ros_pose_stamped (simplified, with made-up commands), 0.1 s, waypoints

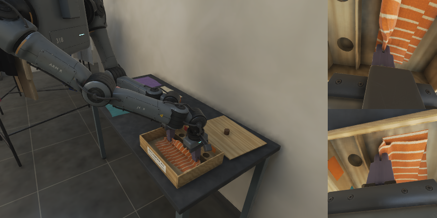R 625 -47 797, 8 9 -99, -67 -73 -12, 2. L 489 62 798, 0 0 -100, -67 -74 0, 2. Base. Camera 648 -721 1402, -21 85 -48, 97 24 1
right_pose: {position: {x: 0.6253, y: -0.0473, z: 0.7971}, orientation: {x: -0.930, y: 0.362, z: -0.021, w: 0.058}}
right_gripper: {position: 0.0023}
left_pose: {position: {x: 0.4887, y: 0.0617, z: 0.7983}, orientation: {x: 0.932, y: -0.361, z: 0.000, w: 0.000}}
left_gripper: {position: 0.0021}
base: {forward: 0.0000, left: 0.0000, turn_left: 0.000}

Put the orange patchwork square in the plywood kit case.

right_pose: {position: {x: 0.6250, y: -0.0470, z: 0.7976}, orientation: {x: -0.931, y: 0.362, z: -0.018, w: 0.052}}
right_gripper: {position: 0.0322}
left_pose: {position: {x: 0.4882, y: 0.0608, z: 0.7980}, orientation: {x: 0.933, y: -0.361, z: -0.002, w: 0.007}}
left_gripper: {position: 0.0321}
base: {forward: 0.0000, left: 0.0001, turn_left: 0.000}
